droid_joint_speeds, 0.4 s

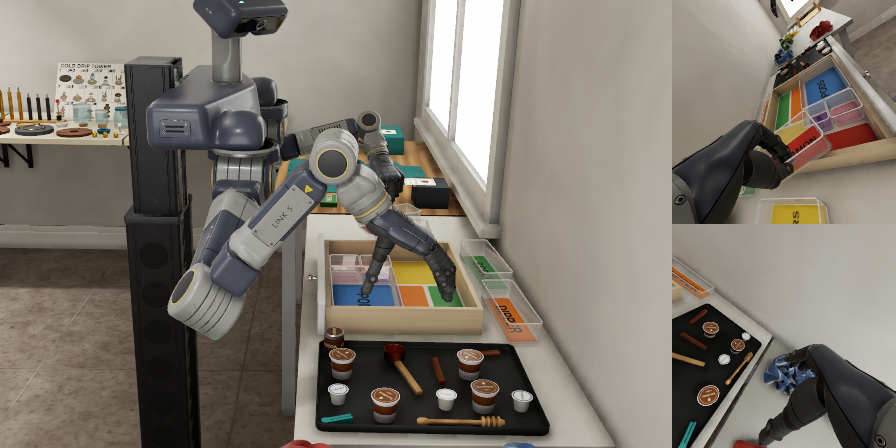R joints 94 70 -40 101 78 -104 -7, 350 -487 1069, 0 0 -100, 100 0 0, 96, tips 15 -12 123, 21 106 124, 4 106 125, -13 107 122, -28 104 102. L joints 89 66 -74 88 108 -91 -72, 391 364 923, 5 -12 -99, -34 93 -13, 0, tips 15 -42 124, 23 -54 125, 6 -53 125, -10 -42 56, -22 -41 51. Torso joints 541. Base. Camera 211 -1525 1531, 3 94 -33, 100 -2 2

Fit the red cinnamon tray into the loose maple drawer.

[0.00, 0.00, 0.00, 0.00, 0.00, 0.00, 0.00, 0.00, 0.000, 0.000, 0.000, 0.000, 0.000, 0.000, 0.000, 0.000, 0.000, 0.000, 0.000, 0.000, 0.000, 0.000, 0.000, 0.07, -0.07, -0.11, 0.24, 0.16, -0.32, -0.32, 1.00, 0.000, 0.000, 0.000, 0.000, 0.000, 0.000, 0.000, 0.000, 0.000, 0.000, 0.000, 0.000, 0.000, 0.000, 0.000, 0.000, 0.000, 0.000, 0.000]
